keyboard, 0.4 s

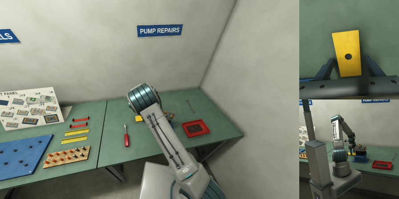R -54 699 531, 3 100 -1, -17 2 99, 76. Base. Head 11 43. Camera 724, 0 68 73, 100 0 0

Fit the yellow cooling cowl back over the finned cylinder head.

> a4 f10 s2 j1
